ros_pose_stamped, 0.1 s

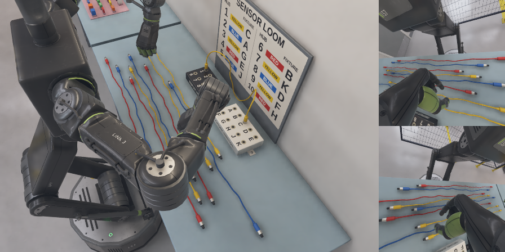R 336 -297 144, 26 -18 -95, -72 61 -32, 12, tips 15 28 125, 15 66 126, 6 43 74, -10 40 66, -21 39 59. L 346 181 148, 22 24 -94, 75 58 32, 12, tips 15 -28 124, 15 -66 125, 6 -44 74, -10 -40 66, -21 -39 60. Base. Camera 95 -758 896, 26 55 -79, 91 -42 0
right_pose: {position: {x: 0.3359, y: -0.2972, z: 0.1440}, orientation: {x: -0.416, y: 0.894, z: -0.141, w: 0.082}}
right_gripper: {position: 0.0121}
right_thumb: {thumb_x: 0.0150, thumb_y: 0.0276, thumb_z: 0.1247}
right_index: {index_x: 0.0154, index_y: 0.0660, index_z: 0.1256}
right_middle: {middle_x: 0.0060, middle_y: 0.0434, middle_z: 0.0741}
right_ring: {ring_x: -0.0098, ring_y: 0.0403, ring_z: 0.0661}
right_little: {little_x: -0.0208, little_y: 0.0392, little_z: 0.0593}
left_pose: {position: {x: 0.3463, y: 0.1811, z: 0.1479}, orientation: {x: 0.431, y: 0.887, z: 0.159, w: 0.048}}
left_gripper: {position: 0.0123}
left_thumb: {thumb_x: 0.0154, thumb_y: -0.0277, thumb_z: 0.1239}
left_index: {index_x: 0.0151, index_y: -0.0664, index_z: 0.1253}
left_middle: {middle_x: 0.0063, middle_y: -0.0437, middle_z: 0.0742}
left_ring: {ring_x: -0.0099, ring_y: -0.0401, ring_z: 0.0662}
left_little: {little_x: -0.0210, little_y: -0.0386, little_z: 0.0597}
base: {forward: 0.0000, left: 0.0000, turn_left: 0.000}

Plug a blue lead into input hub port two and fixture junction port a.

right_pose: {position: {x: 0.2965, y: -0.3118, z: 0.1440}, orientation: {x: -0.461, y: 0.873, z: -0.159, w: 0.021}}
right_gripper: {position: 0.0123}
right_thumb: {thumb_x: 0.0151, thumb_y: 0.0277, thumb_z: 0.1247}
right_index: {index_x: 0.0151, index_y: 0.0663, index_z: 0.1253}
right_middle: {middle_x: 0.0059, middle_y: 0.0435, middle_z: 0.0743}
right_ring: {ring_x: -0.0099, ring_y: 0.0404, ring_z: 0.0662}
right_little: {little_x: -0.0206, little_y: 0.0393, little_z: 0.0593}
left_pose: {position: {x: 0.3078, y: 0.2037, z: 0.1472}, orientation: {x: 0.474, y: 0.863, z: 0.173, w: -0.007}}
left_gripper: {position: 0.0120}
left_thumb: {thumb_x: 0.0153, thumb_y: -0.0277, thumb_z: 0.1239}
left_index: {index_x: 0.0155, index_y: -0.0660, index_z: 0.1253}
left_middle: {middle_x: 0.0063, middle_y: -0.0439, middle_z: 0.0744}
left_ring: {ring_x: -0.0100, ring_y: -0.0401, ring_z: 0.0663}
left_little: {little_x: -0.0214, little_y: -0.0387, little_z: 0.0590}
base: {forward: -0.0001, left: 0.0001, turn_left: 0.000}
